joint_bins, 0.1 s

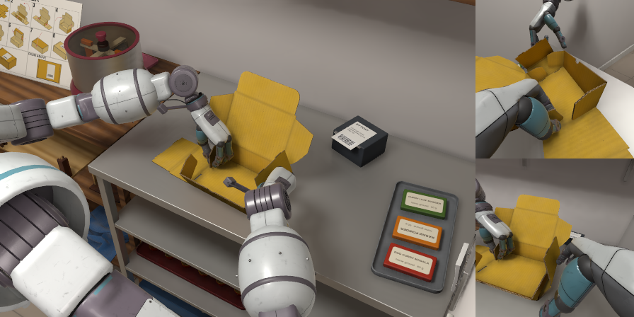R joints 38 62 -28 123 41 -46 55, 649 -243 87, 17 41 -90, 98 0 18, 68, tips 21 -2 153, 22 118 155, 9 54 93. L joints 73 26 -51 85 77 -76 -44, 730 9 22, -2 3 -100, -6 100 3, 0, tips 22 -49 153, 26 -66 153, 6 -64 152. Torso joints 473. Base. Camera -144 -809 1085, 58 48 -66, 63 -78 -2

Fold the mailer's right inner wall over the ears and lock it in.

122 122 130 134 105 125 133 144 128 128 128 128 128 128 128 128 128 128 128 128 128 128 128 128 0 128 128 128 128 128 128 128 128 128 128 128 128 128
